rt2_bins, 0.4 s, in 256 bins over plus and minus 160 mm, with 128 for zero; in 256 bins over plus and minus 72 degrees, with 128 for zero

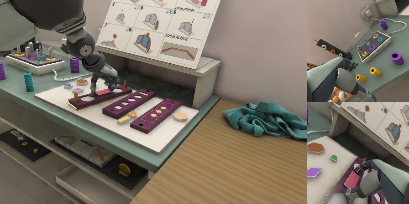R 536 -312 805, 10 20 -97, 91 -40 1, 55, tips 13 6 105, 20 73 105, 5 73 105, -8 34 51. L 485 241 932, 0 0 -100, -100 0 0, 81, tips 13 10 103, 18 -89 104, 3 -89 105, -11 -90 102. Base. Camera -48 -674 1096, 86 27 -43, 34 -94 9

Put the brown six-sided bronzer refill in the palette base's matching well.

0 143 157 137 123 131 148 95 128 131 128 128 125 128 128 126 128 128 128 129 128 128 128 128 128 128 0 128 128 128 128 128 128 128 128 128 128 128 128 128 128 128
